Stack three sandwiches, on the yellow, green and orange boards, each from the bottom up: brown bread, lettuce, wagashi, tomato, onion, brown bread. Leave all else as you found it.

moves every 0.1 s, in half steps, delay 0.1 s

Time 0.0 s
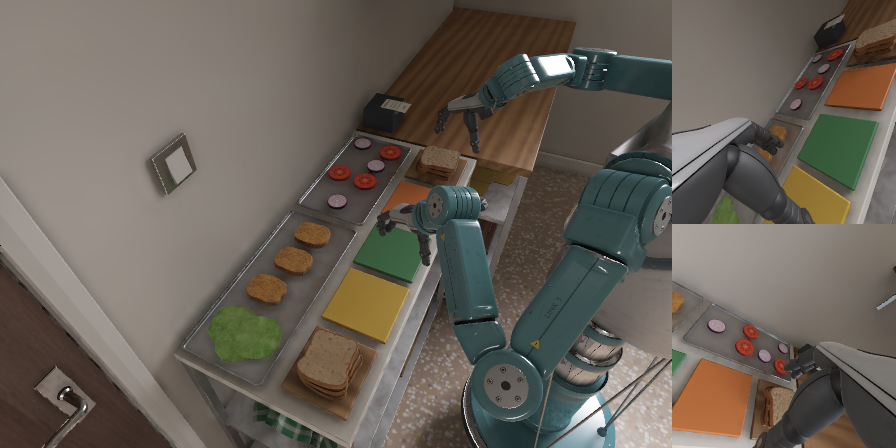C546 R570660476500600500438500579096t515488623i521606624m504606625e646627495 L532676404500600500562500422096t515512623i521394624m504394625e558657319

hold
B501501505
B505505516
B511511532
B515516546
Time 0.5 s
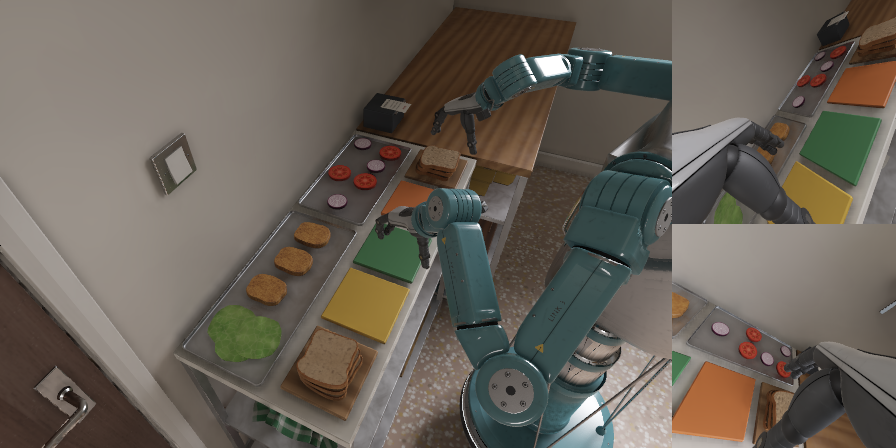C546 R564660472500600500435500576096t515488623i521606624m504606625e638627495 L529676398500600500566500425096t515512623i521394624m504394625e558657314

B518520558
B521522566
B522523570
B522523569
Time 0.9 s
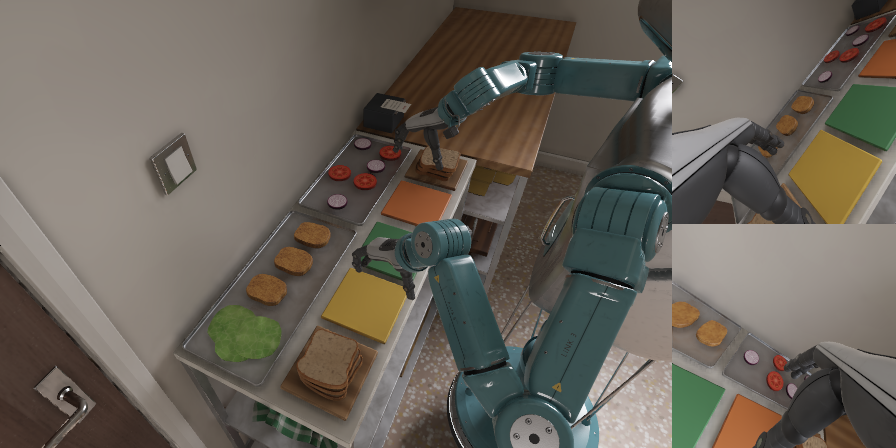C546 R537660453500600500421500562096t515488623i521606624m504606625e606627490 L517676374500600500579500439096t515512623i521394624m504394625e562657298

B520522565
B517520557
B514515545
B510510530
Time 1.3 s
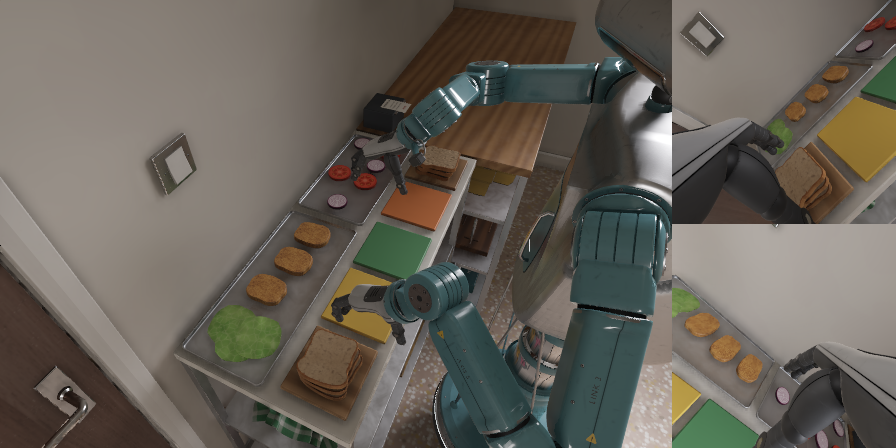C546 R516660432500600500412500547096t515488623i521606624m504606625e578627480 L510676350500600500589500454096t515512623i521394624m504394625e568657283

B505505515
hold
hold
hold
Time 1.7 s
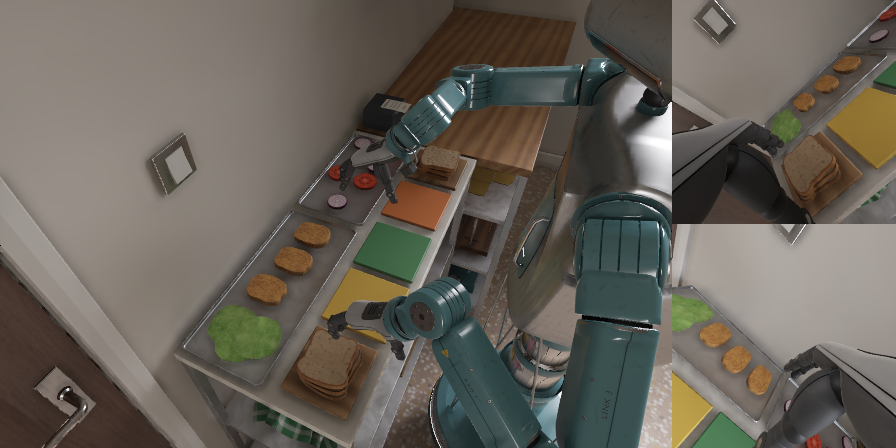C546 R513660429500600500411500545096t515488623i521606624m504606625e574627478 L510676347500600500590500456096t515512623i521394624m504394625e569657281

hold
hold
hold
hold
E496499
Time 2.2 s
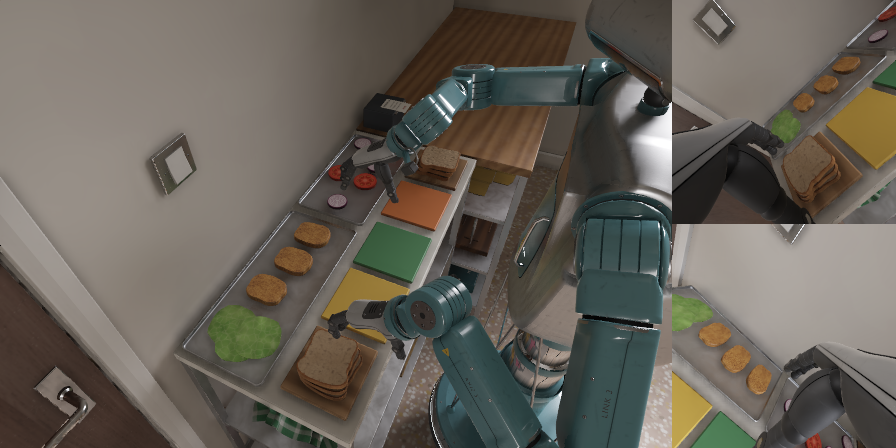C546 R513660429500600500411500545096t515488623i521606624m504606625e574627479 L510676347500600500590500456096t515512623i521394624m504394625e569657281

E476496
E445492
E413487
E395484
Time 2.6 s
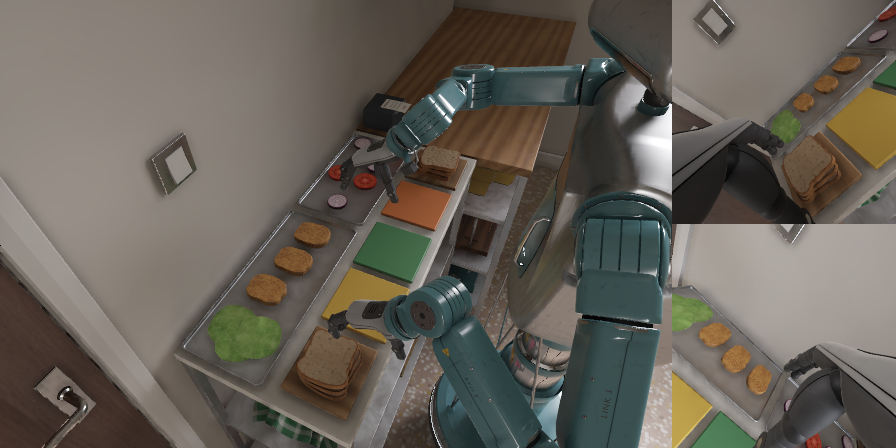C546 R513660429500600500411500545096t515488623i521606624m504606625e574627479 L510676347500600500590500456096t515512623i521394624m504394625e569657281

E395483
E416487
hold
hold
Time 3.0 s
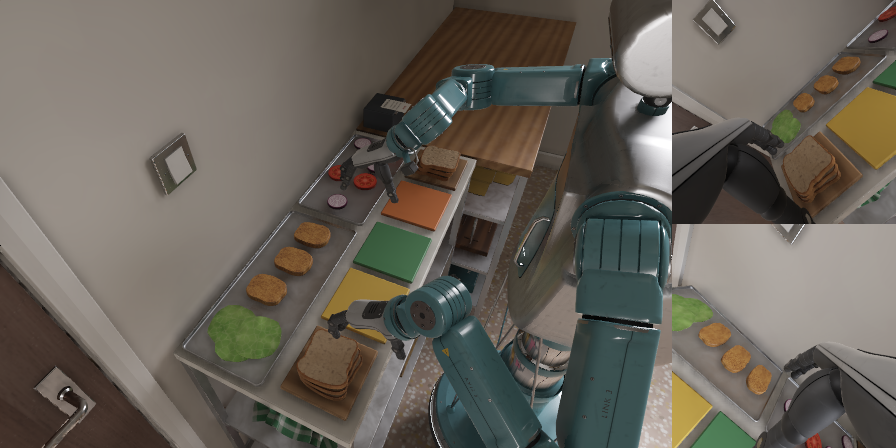C546 R513660429500600500411500545096t515488623i521606624m504606625e574627479 L510676347500600500590500456096t515512623i521394624m504394625e569657281

hold
hold
hold
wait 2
R508494525t500504501i500497501m500496500e509480527 L477494511501490502500t500497501i500503501m500504500
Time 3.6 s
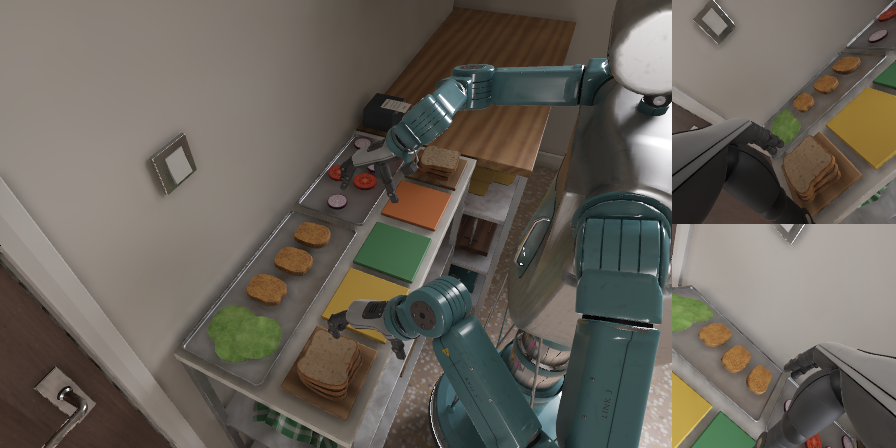C546 R513660429500600500411500545096t515488623i521606624m504606625e574627479 L510676347500600500590500456096t515512623i521394624m504394625e569657281

R514488551500502500500t500509501i500491501m500491500e519458553 L453488523499478503500t500491501i500509501m500509500
R521484579500506500500t500511501i500489501m500488500e532454569 L441486529497470504500t500488501i500511501m500512500
R525480592499508498500t500506500i500495500m500495500 L441486529498466505500t500488500i500512500m500512500
R529478600500508500500t500504500i500497500m500495500 L444486527500462504500t500496500i500501500m500501500
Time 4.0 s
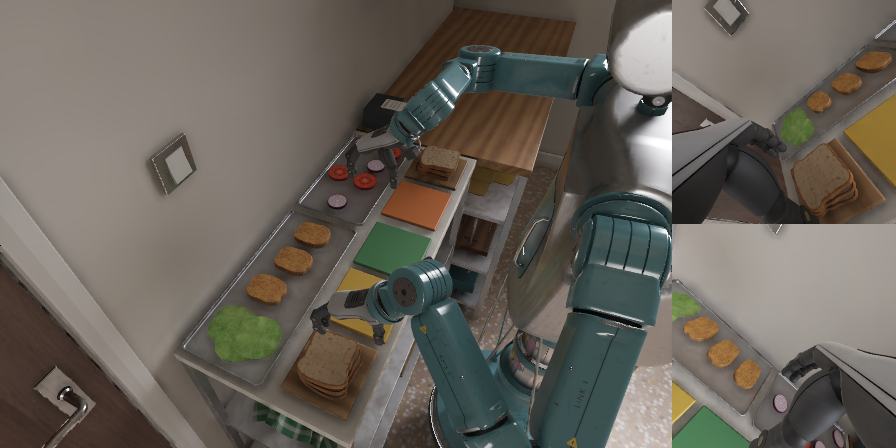C546 R517657443500600500412500548082t515498624i521595626m504596625e580620491 L499674352498600499597502474079t515500624i521406626m504406625e555655287

R528476602500508500500t500509501i500495501m500497500 L449486527500462504500t500482501i500511501m500506500
R528476602500508500500t500501500i500498500m500498500 L451488526498462505500t500497500i500503500m500503500
R528476602499510498500 L452488525498462505500t500486500i500509500m500506500
R528478602500510500500 L455488522498464505500t500506499i500497499m500501500
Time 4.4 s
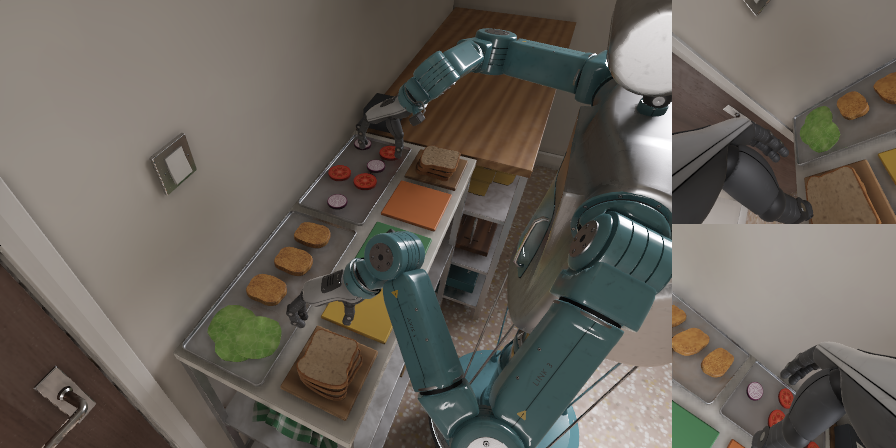C546 R523652464500600500415500553076t515502625i521593626m504594625e593617505 L488671357495600497600505502064t515490625i521413626m504410625e542658300

R528478602500512500500 L457486521499464507500i500498499
R528478602502512499500 L460484524500464504500
R527476600502512499500 L462478527500464504500i500499500e448460543
R526478594500510500500e557496530 L471472527498468505500t500501500e433402504
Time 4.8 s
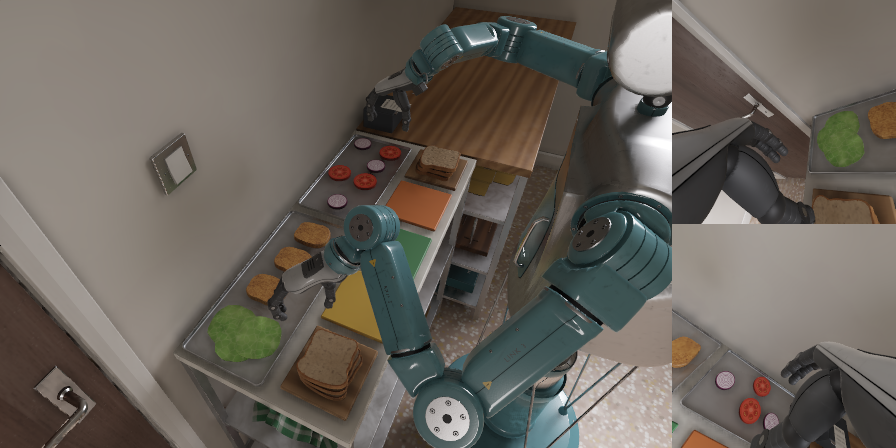C546 R529647486500600500420500560078t515500624i521593626m504594625e606615515 L480668363493600495596508527069t515495624i521411625m504411625e533656313

R524480586500510500500 L477470518498468505500e431368487
R524484582500508500500 L487470511500470504500e443366492
R522482581500508500500 L497464508502470504500e456364501
R522480583500508500500 L507460505501470502500e469372513
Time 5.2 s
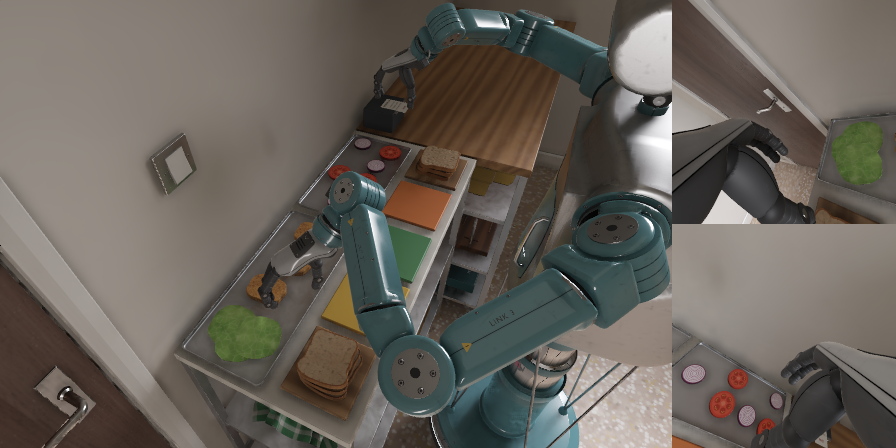C546 R534643503500600500424500565078t515500624i521593626m504594625e617615519 L477661366491599492587512548070t515496624i521411625m504411625e521629312

R524478591500508500500 L517456503499466503500e478370519
R526478599500510500500 L527454500500464504500e488370526
R527478600500510500500e523498506 L538450497498462505500e499376530
R526476599502508499500e532498507 L544448494497462504500e508386534
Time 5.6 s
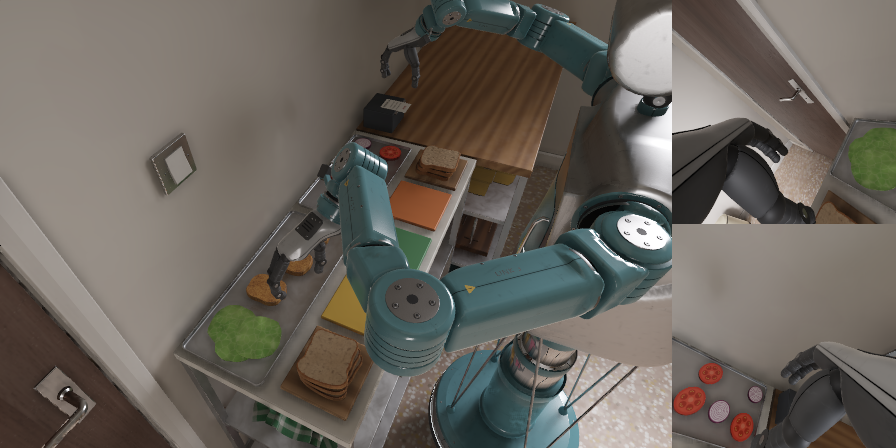C546 R538639520500600499428501569078t515500624i521593626m504594625e623613522 L481653366490599490574514566070t515496624i521411625m504411625e518609315

R524482586 L547448492499466503500e516398528
R520486568501504502500 L545454491499470503500e519416522
R509490538501502502500 L529470495498482501500e513450514
R504496513
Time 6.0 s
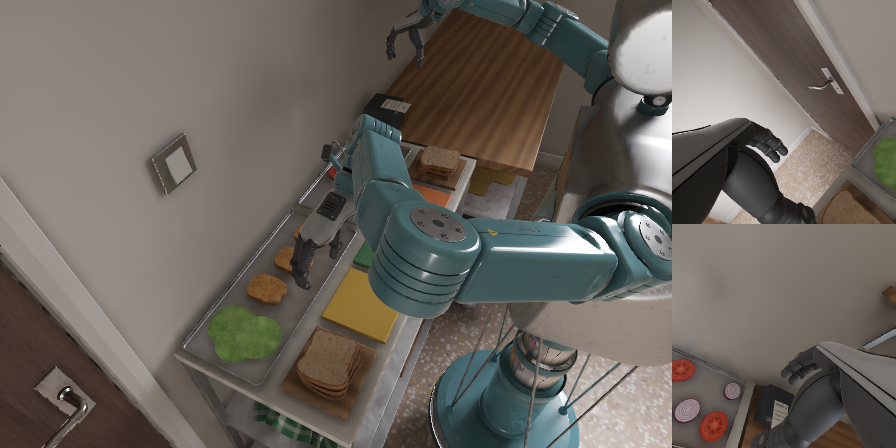C546 R543636537500600499430500572078t515500624i521593626m504594625e629613523 L490643364490599487557517581070t515496624i521411625m504411625e520588320

L500500500
hold
hold
R500500500
hold
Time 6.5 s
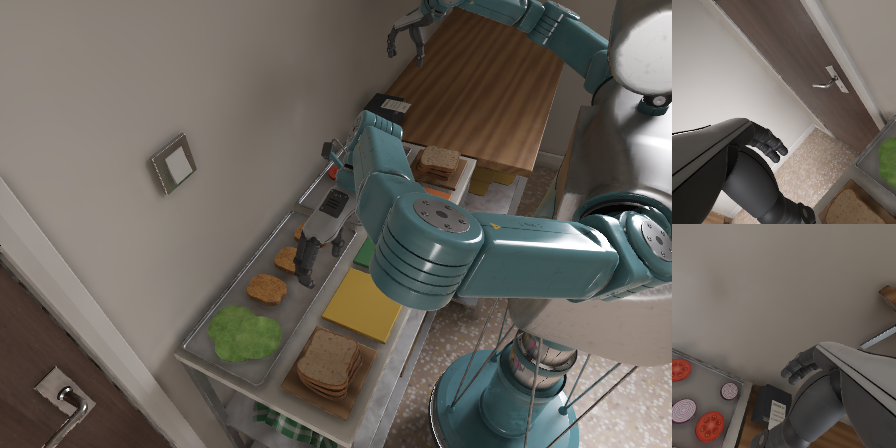C546 R543635538500600500430500571078t515500624i521593626m504594625e630613523 L490643364491599486556517581070t515496624i521411625m504411625e521586321

L499500503
hold
L501500502
hold
hold
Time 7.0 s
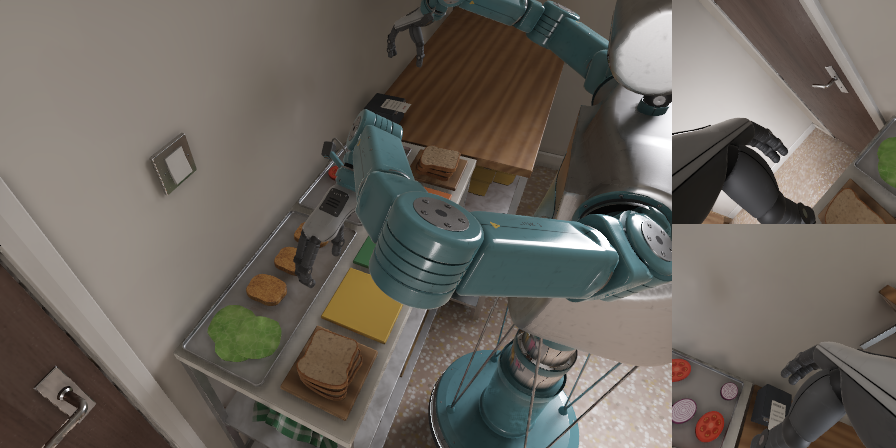C546 R543635537500600500430500571078t515500624i521593626m504594625e629613523 L490643364491599486556517581070t515496624i521411625m504411625e521586322

hold
R500506500 L500506500
R498518501e496520502 L500518500e497516499
R498532501e495536503 L498530501e496530500
R498542501499500498500e494546505 L498542501e494540501
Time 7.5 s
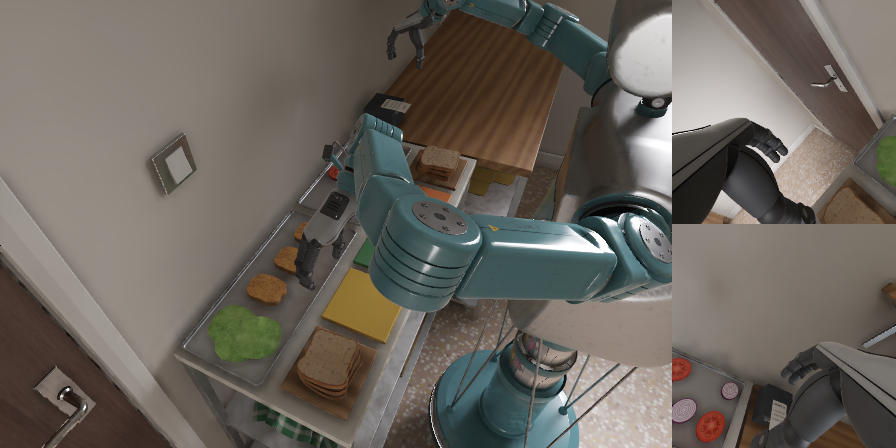C546 R543639537500600500430500571078t515500624i521593626m504594625e629616523 L490646364491599486556517581070t515496624i521411625m504411625e520589322

R498550501e496550506 L498548501e494544501
R500558500e498556505 L500558500e492548502
R500556500e499556507 L500554500e490546503
R501548502e498550505 L500548500e492544502
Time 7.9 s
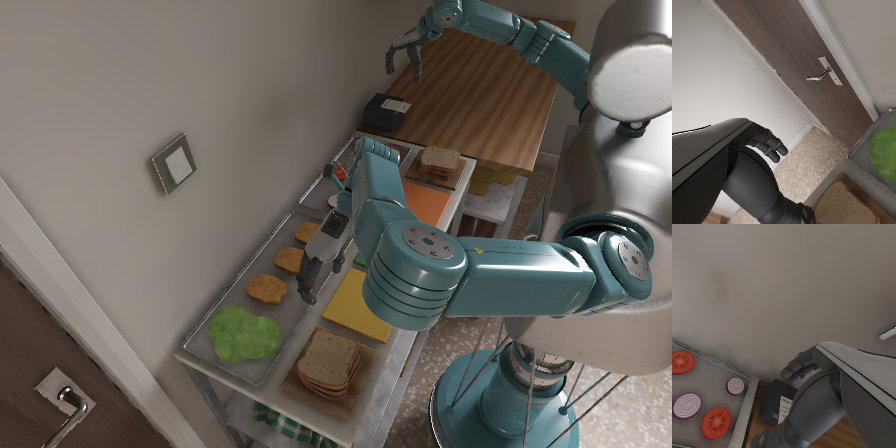C546 R543651537500600500430501571078t515500624i521593626m504594625e629628524 L490658364491599486556517581070t515496624i521411625m504411625e518599322

R500544500e498546505 L500544500e492540502
R500540500e496544506 L500540500e492536502
R500538500e496542506 L498538501e494536501
R500542500e496544506 L500542500499500498500e491540500
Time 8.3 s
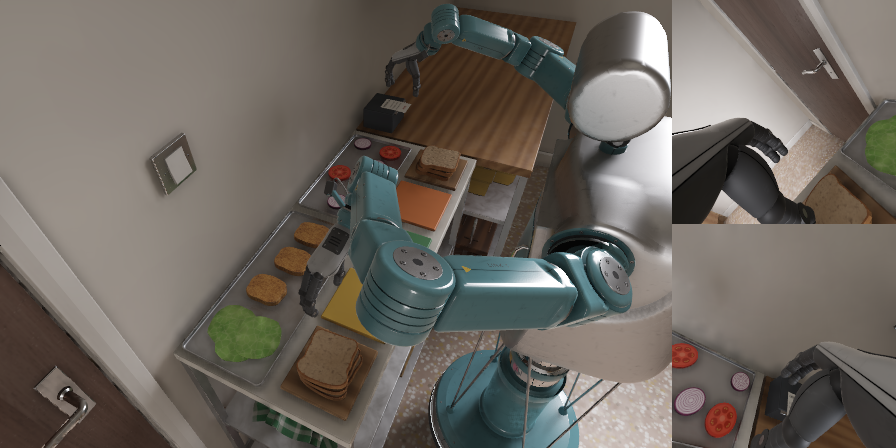C546 R543659538500600500430501571078t515500624i521593626m504594625e628637526 L490666365491599486556517581070t515496624i521411625m504411625e517607322

R500540500e496544506 L500540500e491538500
R500538500e496542506 L500538500e494534501
R500542500e496546506 L500542500e493538499
R500544500e496548506 L500544500e491540500
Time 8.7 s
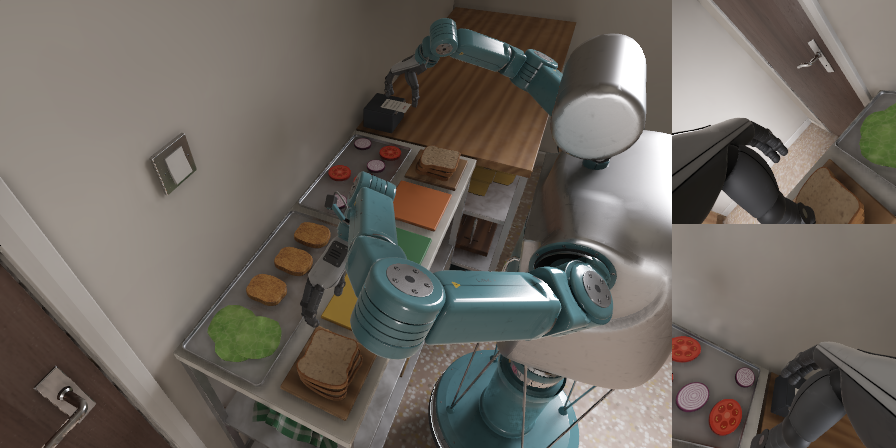C546 R543668538500600500430500571078t515500624i521593626m504594625e628647527 L490675365491599486556516581070t515496624i521411625m504411625e515615322

R498542501e496544506 L498540501e491536500
R500538500e496540506 L500536500e493534499
R502538499e497544508 L502540499e493536499
R502542499e497548508 L500542500e491538500
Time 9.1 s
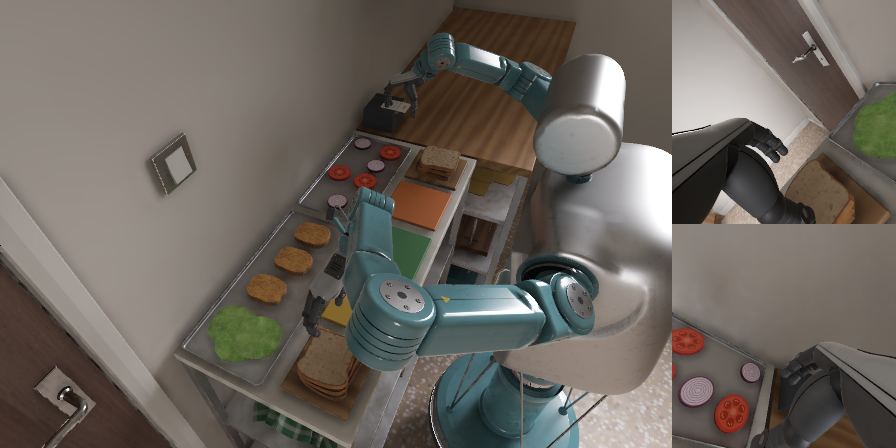C546 R543676538500600500430500571078t515500624i521593626m504594625e627656528 L490683364491599486556516581070t515496624i521411625m504411625e513623322

R500540500e495548507 L500540500500500500500e491538500
R502530499e495544507 L502530499e494534496
R502516499e494534505 L504518498501500502500e496524497
R502506499e497518504
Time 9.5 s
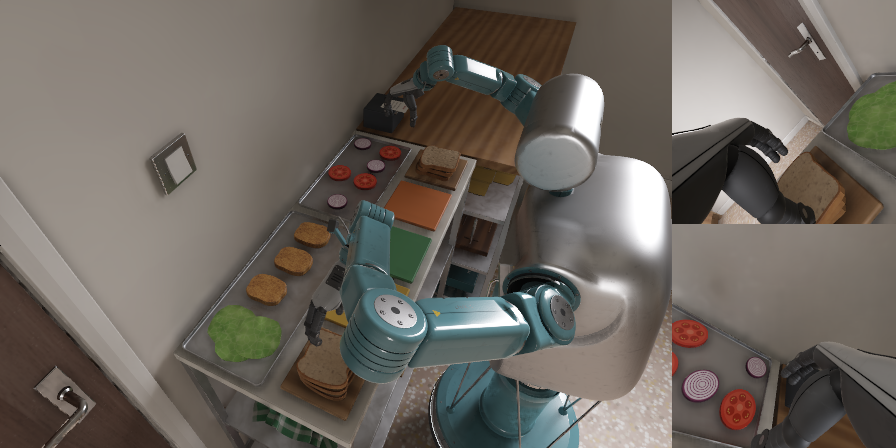C546 R543683537500600500430501571078t515500624i521593626m504594625e626665530 L490690364491599486556517581070t515496624i521411625m504411625e512630322

hold
hold
hold
R500502500
hold
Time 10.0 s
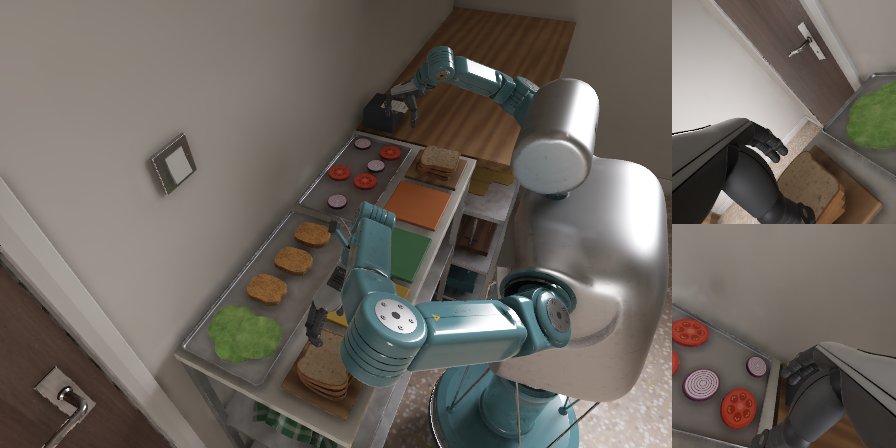C546 R543683537500600500430501571078t515500624i521593626m504594625e626665530 L490690364490599487556517581070t515496624i521411625m504411625e512630322

L500512500e500496504
L501532497e500494509
L500548496e496500511
L500554496
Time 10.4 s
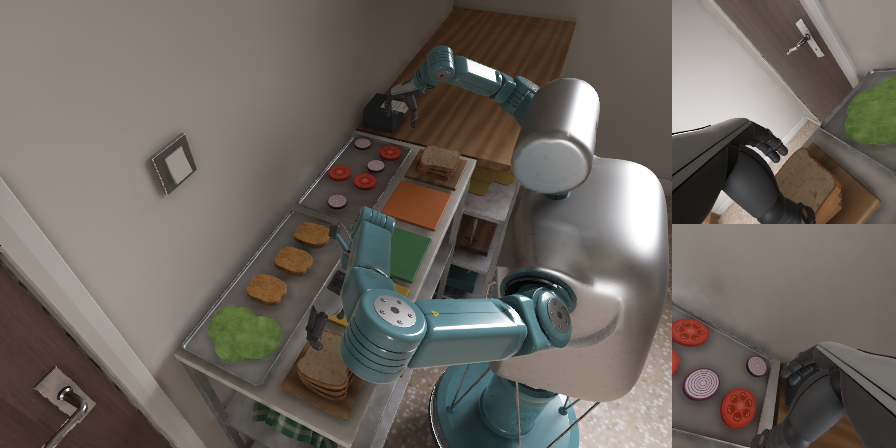C546 R543683537500600500430501571078t515500624i521593626m504594625e626665530 L490696364490599486556517581070t515496624i521411625m504411625e512629323

L499546494
L498534492
L494520483
L490510471
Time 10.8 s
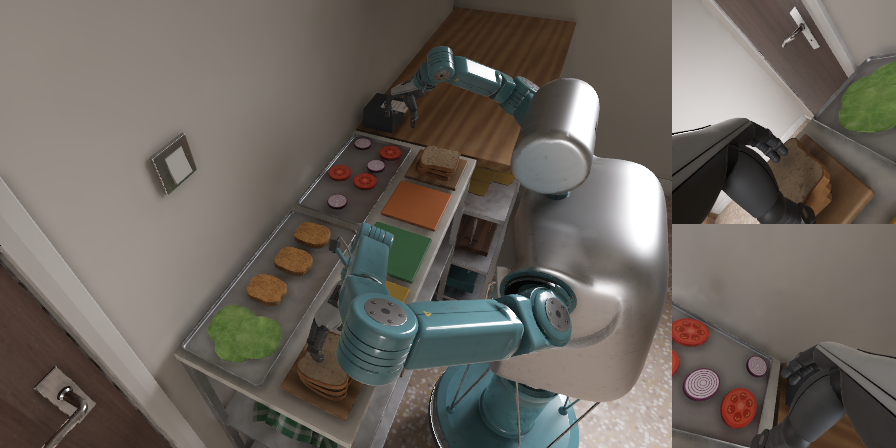C546 R543683537500600500430501571078t515500624i521593626m504594625e626665530 L490703362490599486556517581070t515496624i521411625m504411625e510633323

L487502464
L484500463
L489496472
L495488489
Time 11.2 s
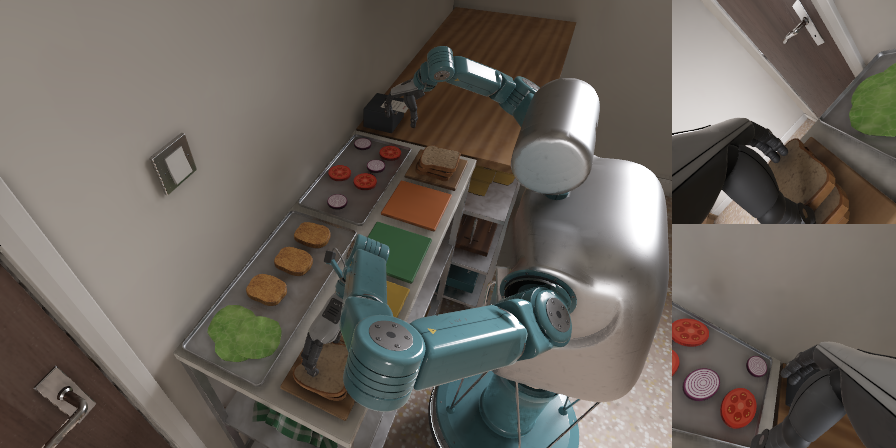C546 R543683537500600500430501571078t515500624i521593626m504594625e626665530 L487703355491599487556516581070t515496624i521411625m504411625e513635315

L500484500
hold
hold
hold
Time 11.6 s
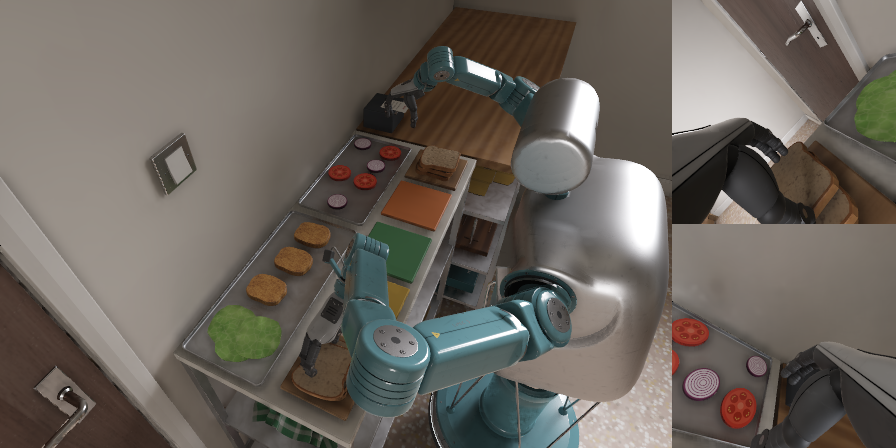C546 R543683537500600500430501571078t515500624i521593626m504594625e626665530 L487701355490599487556517581070t515496624i521411625m504411625e513635314

L496496493514496491500t500494500i500505500m500506500
L492492484526494485500t500489500i500511500m500511500e528514439
L489490472533492482500t500488500i500512500m500512500e537526426
R500500500 L490490465533492482500t500498500i500501500m500501500e542538422
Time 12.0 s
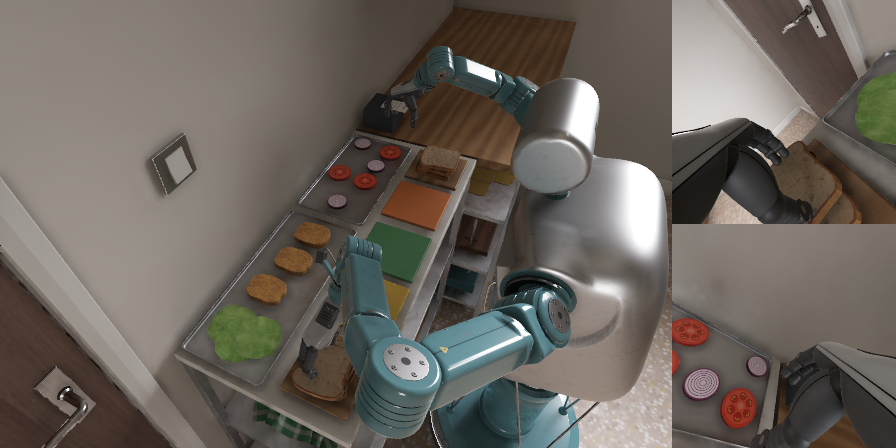C546 R543683537500600500430501571078t515500624i521593626m504594625e626665530 L486700352499600501554499584052t515487624i521420625m504420625e518637305

L489490459533492482500t500490499i500506499m500503499e545552423
L489490454534492483500t500498500i500503500m500503500e546556431
L489494450534490483500t500497500m500505500e546558440
L487496451533490482500t500493500i500505500m500503500e543556448
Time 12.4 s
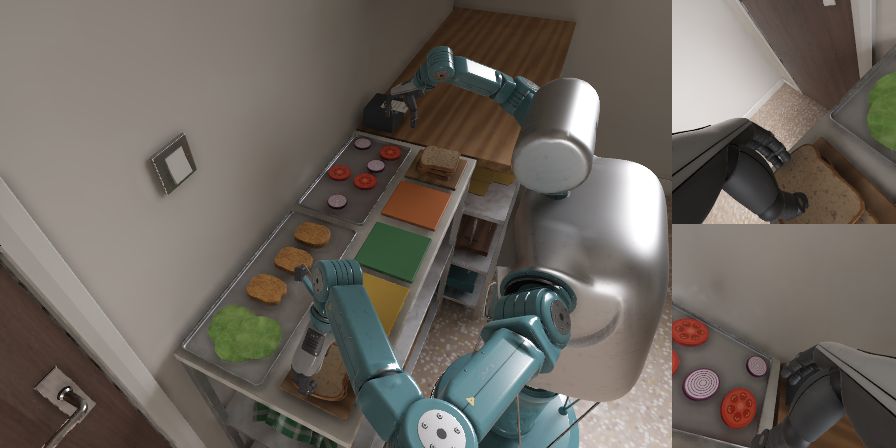C546 R543683537500600500430501571078t515500624i521593626m504594625e626665530 L485698345510597523548475584043t515482624i521424625m504423625e525646293

L489500454533492482500t500499500i500501500m500501500
L491506460531492482500
L492516470531492482500t500503500i500498500
L493524481533492482500
